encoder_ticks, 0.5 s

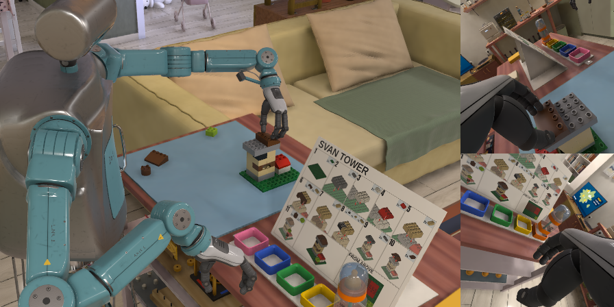R joints -2 60 -1 138 37 -78 42, 384 -321 948, 0 0 -100, 100 0 0, 57, tips 15 10 124, 21 83 125, 4 83 125. L joints 75 41 -62 42 108 -82 -63, 568 340 959, -18 -12 -98, -50 87 -1, 38, tips 15 -18 124, 20 -70 124, 4 -72 124. Torso joints 337. Base. Camera 308 -1316 1852, 7 86 -50, 100 -8 1
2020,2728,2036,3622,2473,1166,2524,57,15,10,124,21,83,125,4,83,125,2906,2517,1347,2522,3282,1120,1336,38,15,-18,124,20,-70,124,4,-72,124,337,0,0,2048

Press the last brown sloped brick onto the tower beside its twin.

2021,2728,2035,3622,2473,1165,2524,57,15,10,124,21,83,125,4,83,125,2914,2526,1346,2548,3272,1108,1358,42,16,-18,124,21,-75,125,4,-75,126,337,0,0,2048
